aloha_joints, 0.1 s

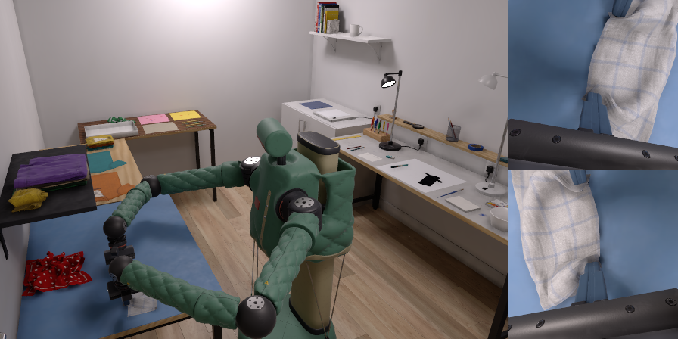R joints 78 31 -78 101 88 -79 -23, 777 25 24, 1 34 -94, 100 0 1, 0. L joints 85 48 -86 103 98 -74 -37, 785 166 23, 0 -34 -94, -100 0 0, 0. Torso joints 467. Base. Camera 838 1439 1065, -38 -84 -40, -91 41 0
[1.478, 0.843, -1.504, 1.800, 1.707, -1.295, -0.642, 0.00, 1.363, 0.543, -1.353, 1.754, 1.532, -1.380, -0.397, 0.00, 0.467, 0.000, 0.000, 0.000]

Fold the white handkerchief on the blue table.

[1.483, 0.834, -1.518, 1.800, 1.705, -1.282, -0.635, 0.00, 1.359, 0.534, -1.357, 1.750, 1.525, -1.375, -0.392, 0.00, 0.468, 0.000, 0.000, 0.000]
